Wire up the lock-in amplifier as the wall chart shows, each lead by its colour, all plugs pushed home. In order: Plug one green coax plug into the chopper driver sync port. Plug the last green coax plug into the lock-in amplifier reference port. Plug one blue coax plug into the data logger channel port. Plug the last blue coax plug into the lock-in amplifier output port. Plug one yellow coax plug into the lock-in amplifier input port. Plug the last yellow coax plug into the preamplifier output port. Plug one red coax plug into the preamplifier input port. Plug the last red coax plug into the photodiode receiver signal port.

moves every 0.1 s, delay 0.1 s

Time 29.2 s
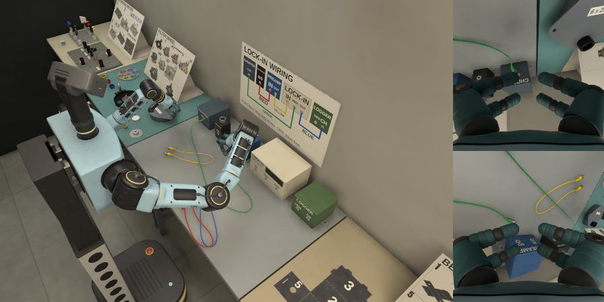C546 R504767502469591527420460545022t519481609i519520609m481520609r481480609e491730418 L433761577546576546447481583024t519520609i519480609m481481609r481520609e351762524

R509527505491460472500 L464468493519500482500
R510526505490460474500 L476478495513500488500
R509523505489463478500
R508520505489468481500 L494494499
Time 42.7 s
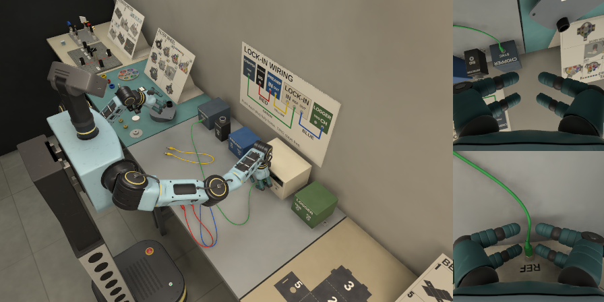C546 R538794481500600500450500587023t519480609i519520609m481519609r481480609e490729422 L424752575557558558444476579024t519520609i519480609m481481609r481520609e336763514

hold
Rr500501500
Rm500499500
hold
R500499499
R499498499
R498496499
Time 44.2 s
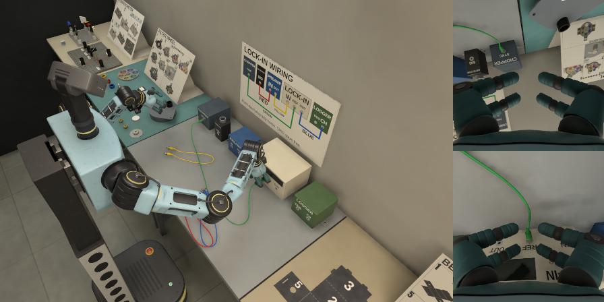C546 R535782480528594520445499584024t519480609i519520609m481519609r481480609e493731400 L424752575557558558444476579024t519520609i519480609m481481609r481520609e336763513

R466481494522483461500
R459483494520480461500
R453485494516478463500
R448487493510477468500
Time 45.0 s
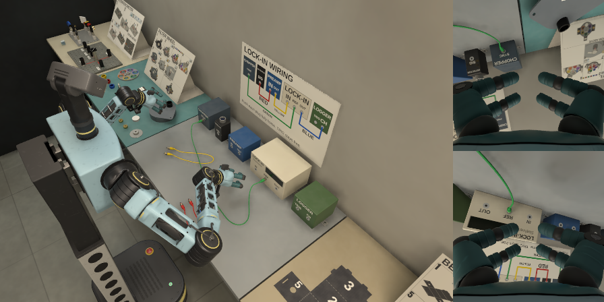C546 R507775475555562556419525553024t519480609i519520609m481519609r481480609e485730370 L424752575557558558444476579024t519520609i519480609m481481609r481520609e337763514

R443505487472476507500
R443507486466475514500
R445509486462475519500
R449510487459476523500
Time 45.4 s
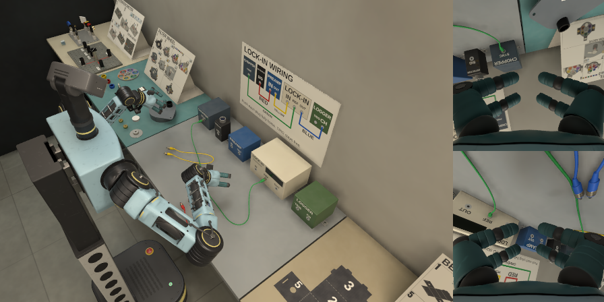C546 R492777471537581545407528526024t519480609i519520609m481519609r481481609e488728372 L424752575557558558444476579024t519520609i519480609m481481609r481520609e337763514

R455509489460478524500i500499500
R462508490463481524500
R470505493469484521500
R479503495476489516500
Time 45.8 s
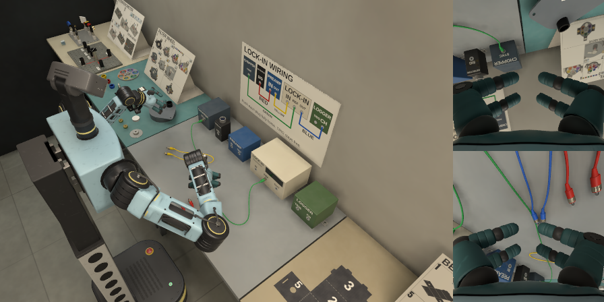C546 R479781467509599514400510498023t519480609i519519609m481519609r481481609e492730385 L424752575557558558444476579024t519520609i519480609m481481609r481520609e337763514

R486501497484493511500
R493501498491496506500
hold
R498500499
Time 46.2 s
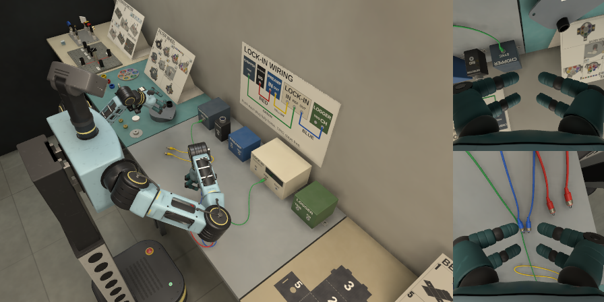C546 R476781466500600500400500491023t519480609i519519609m481519609r481481609e492731391 L424752575557558558444476579024t519520609i519480609m481481609r481520609e337763514

hold
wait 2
R501500497
R502500495500498500500
R506503488500495500500
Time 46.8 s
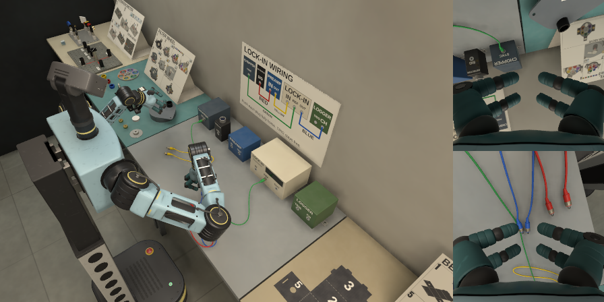C546 R476781466499600500400499491023t519480609i519519609m481519609r481481609e493731391 L424752575557558558444476579024t519520609i519480609m481481609r481520609e337763514

R510507481500491500500
R514517473500488499500
R517526469500486499500
R516535471500487499500
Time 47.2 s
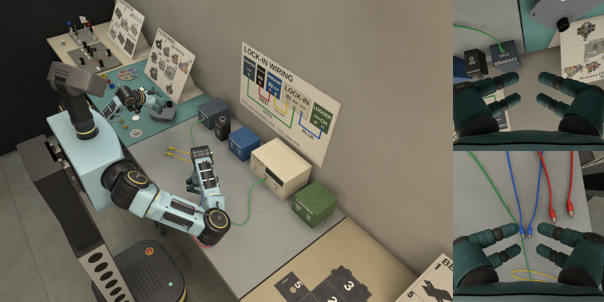C546 R479784460500600500402499482023t519480609i519519609m481519609r481481609e492729384 L424752575557558558444476579024t519520609i519480609m481481609r481520609e336763514

R513539476500489499500
R508538484500492500500
R504535491
R502528496
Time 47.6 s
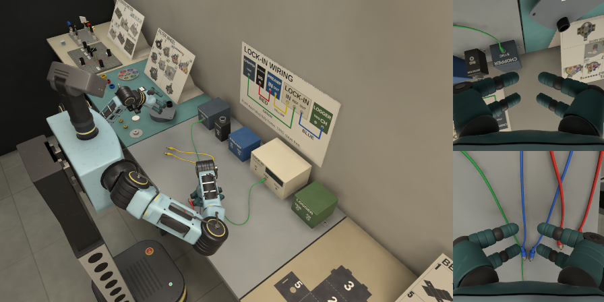C546 R483796454500600499404500471023t519480609i519519609m481519609r481481609e490730379 L424752575557558558444476579024t519520609i519480609m481481609r481520609e337763514

R500521498
R499514499501500499500
R499508499
hold
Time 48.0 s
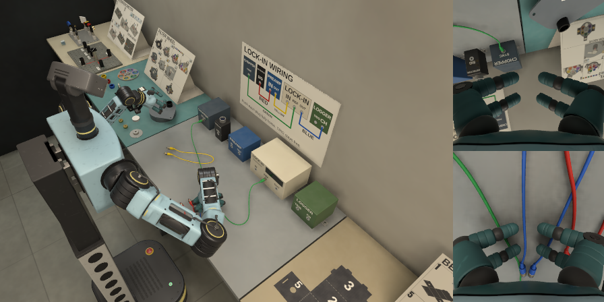C546 R484803453500600500405500470023t519480609i519519609m481519609r481481609e489731379 L424752575557558558444476579024t519520609i519480609m481481609r481520609e337763514

hold
Ri500501500
Rt500501500
Rm500501500
hold
R499501499t500505500i500496500m500495500r500505500
Rm500495500
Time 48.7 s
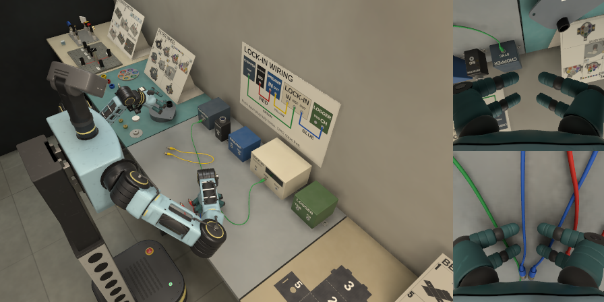C546 R484803453500600500405500470022t519481609i519519609m481519609r481481609e489731378 L424752575557558558444476579024t519520609i519480609m481481609r481520609e337763514

Rt500505500i500495500r500505500
Rt500505500i500496500m500496500r500505500
Rt500505501i500496501m500496501r500505501
Rt500504501i500496501m500496501
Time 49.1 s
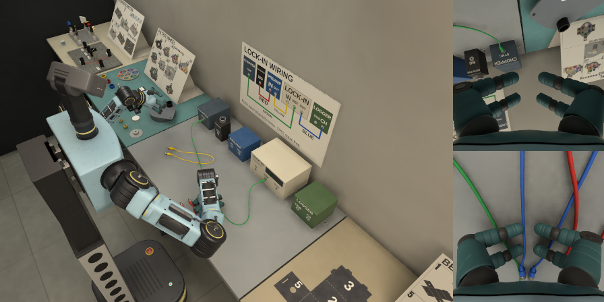C546 R484803453500600500405500470010t519488609i519514608m481514608r481487609e489731378 L424752575557558558444476579024t519520609i519480609m481481609r481520609e337763514

Rt500504501i500496501m500496501r500505501
Rt500505500i500495500m500495500r500505500
Rt500505500i500495500m500495500r500505500
Rt500505500i500495500m500495500r500505500
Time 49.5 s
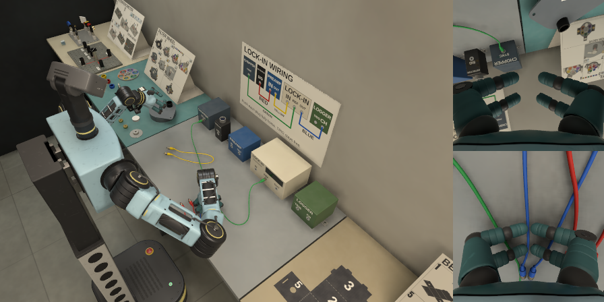C546 R484803453500600500405500470000t519494609i519509609m481509609r481493609e489731378 L424752575557558558444476579024t519520609i519480609m481481609r481520609e337763514

Rt500505500i500495500m500495500r500505500
Rt500505500i500495500m500495500r500505500
Ri500494499m500494499r500506499
Rt500501499i500499499
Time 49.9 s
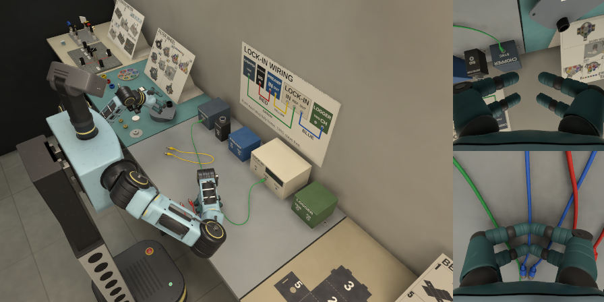C546 R484803453500600500405500470000t519496611i519508611m481507611r481494611e489731378 L424752575557558558444476579024t519520609i519480609m481481609r481520609e337763514

Rt500503497i500497497m500497497r500503497
Rt500505496i500494495m500494495r500506495
Ri500493495
R500501499
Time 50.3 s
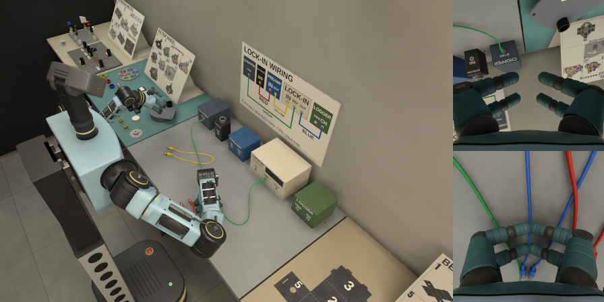C546 R484803453500600500405500470000t519496610i519508610m481507610r481494610e489731378 L424752575557558558444476579024t519520609i519480609m481481609r481520609e337763514

R500499498
R500498494500501500500
R501497488
R502497479500503500500
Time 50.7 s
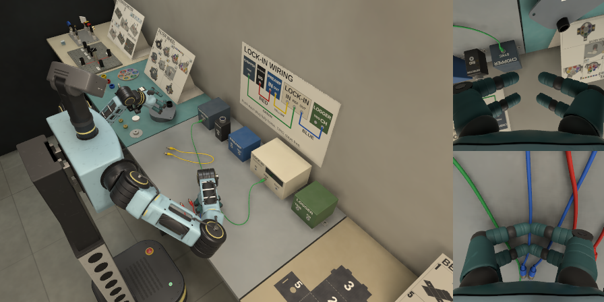C546 R484803452500600500405500470000t519496610i519508610m481507610r481494610e489731377 L424752576557558558444476579024t519520609i519480609m481481609r481520609e337763514

R504498471500504500500
R505499465500504500500
R505500462500504500500
R505499464500504500500
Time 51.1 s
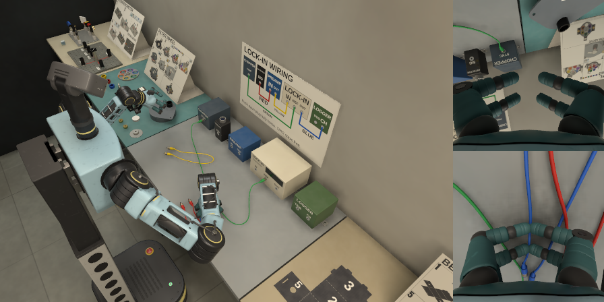C546 R485802444500600501404500473000t519496610i519508610m481507610r481494610e487726369 L424752575557558558444476579024t519520609i519480609m481481609r481520609e337763514

R504500468499504500500
R503500476
R502500484499502500500
hold
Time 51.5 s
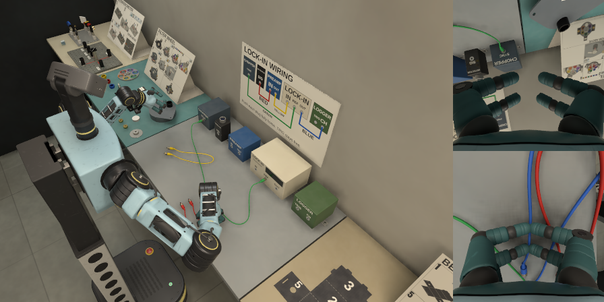C546 R487802435500600500403500477000t519496610i519508610m481507610r481494610e485721362 L424752575557558558444476579024t519520609i519480609m481481609r481520609e337763514

hold
hold
R499499499
hold
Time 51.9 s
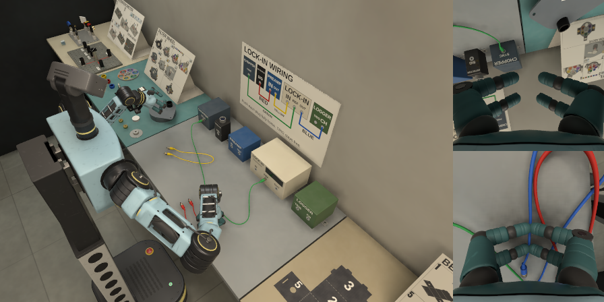C546 R487802433500600500403500478000t519496610i519508610m481507610r481494610e485720362 L424752575557558558444476579024t519520609i519480609m481481609r481520609e337763514

hold
hold
hold
hold
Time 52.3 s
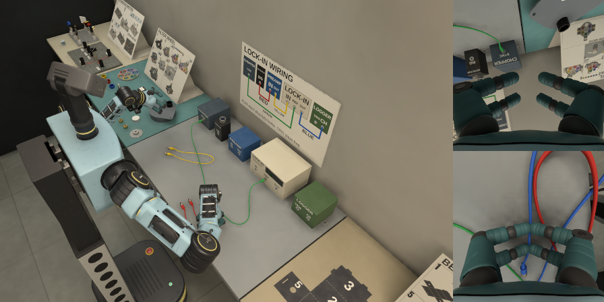C546 R487802433500600500402500478000t519496610i519508610m481507610r481494610e485720362 L424752575557558558444476579024t519520609i519480609m481481609r481520609e337763514

R499500500
hold
hold
hold
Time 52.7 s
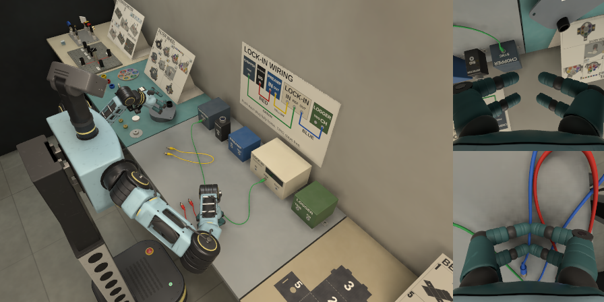C546 R487802433500600500403500478000t519496610i519508610m481507610r481494610e485720362 L424752575557558558444476579024t519520609i519480609m481481609r481520609e337763514

hold
Rt500503497i500495496m500495496r500505496
Rt500495499i500501498m500502498r500497498
Rt500489499i500509499m500510499r500489499
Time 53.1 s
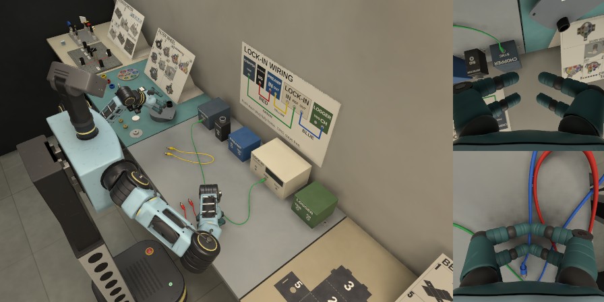C546 R487802433500600500403500478000t519494610i519509609m481508610r481493610e485720362 L424752575557558558444476579024t519520609i519480609m481481609r481520609e337763514

Rt500486499i500511499m500512499r500487499
Rt500489500i500510500m500511500r500489500
Rm500506500
hold
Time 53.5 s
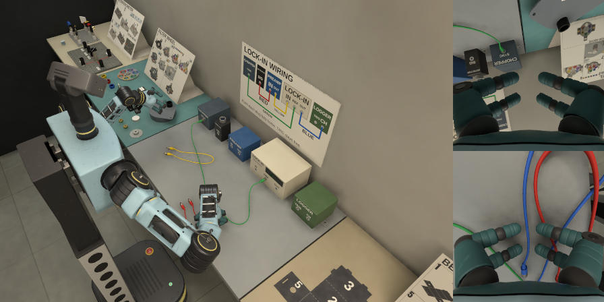C546 R487802433500600500403500478021t519481609i519519609m481519609r481481609e485720362 L424752575557558558444476579024t519520609i519480609m481481609r481520609e337763514

hold
R500498500
R499495500
R499487500
R499476500
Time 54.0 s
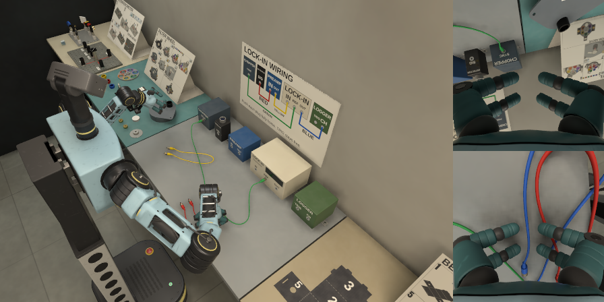C546 R487801433500600500402500478023t519481609i519520609m481520609r481480609e485720362 L424752575557558558444476579024t519520609i519480609m481481609r481520609e337763514

R499464502500501500500
R499454506
R497454514500503500500
R496460526500505500500
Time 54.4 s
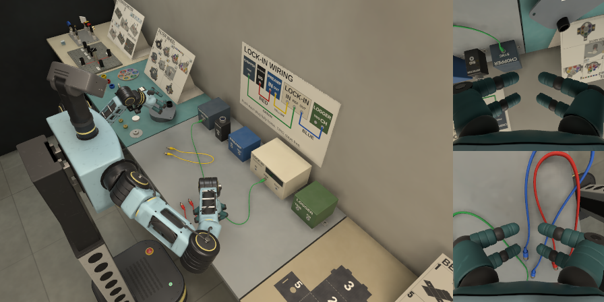C546 R487789435501600500402501479023t519481609i519520609m481520609r481480609e485716361 L424752575557558558444476579024t519520609i519480609m481481609r481520609e337763514

R495472535500506501500
R495483540500507501500e517518536
R496492536500506500500e515516534
R496496526500505500500
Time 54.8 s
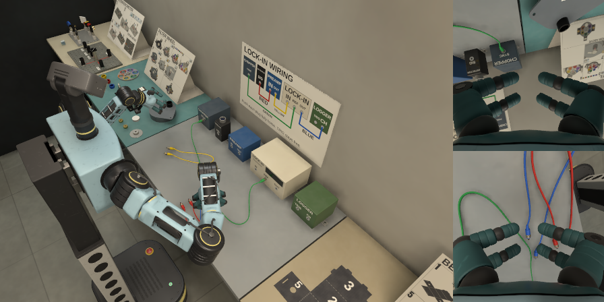C546 R486782447500600500401500487023t519481609i519520609m481520609r481480609e489721370 L424752575557558558444476579024t519520609i519480609m481481609r481520609e337763514

R497498516
hold
hold
hold
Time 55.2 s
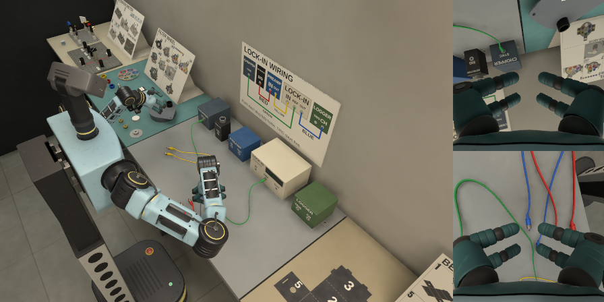C546 R485782450500600500401500488023t519481609i519520609m481520609r481480609e491722374 L424752575557558558444476579024t519520609i519480609m481481609r481520609e337763514

hold
R500503498
R500508496500501500500
R500521494500502500500
R500534493501503500500
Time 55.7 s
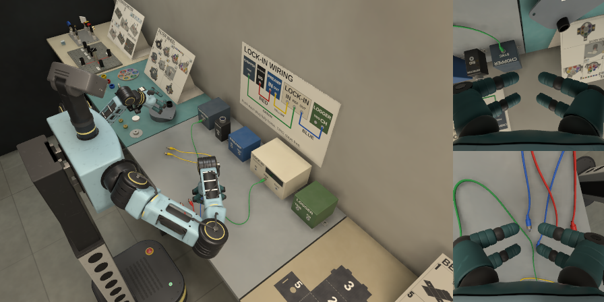C546 R485784449500600500401500489023t519481609i519520609m481520609r481480609e490723373 L424752575557558558444476579024t519520609i519480609m481481609r481520609e337763514

R499544493
R499547495
R499541497
R499533498
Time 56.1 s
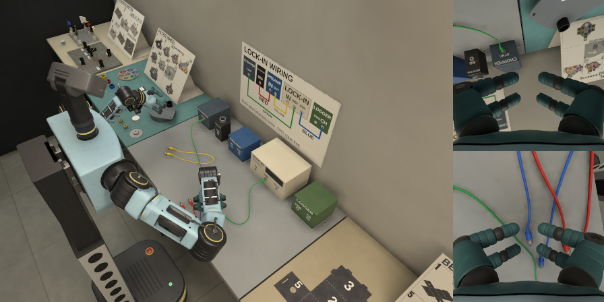C546 R485798448499600500400499491023t519481609i519520609m481520609r481480609e489727373 L424752575557558558444476579024t519520609i519480609m481481609r481520609e337763514

R499522499
R499515500
hold
hold
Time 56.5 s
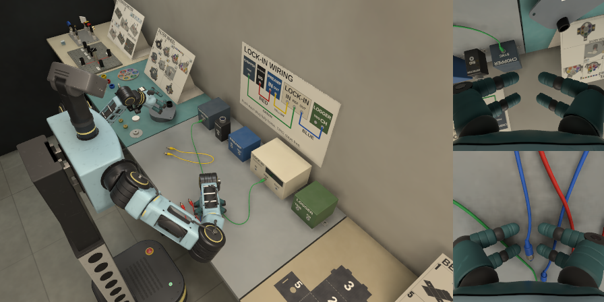C546 R486803448500600500400500491022t519481609i519520609m481519609r481481609e488729374 L424752575557558558444476579024t519520609i519480609m481481609r481520609e337763514

Rt500499500
hold
Ri500500501
Rt500499501
Rt500504501i500496501m500496501r500504501
hold
R499503499t500504501i500496501m500496501r500505501
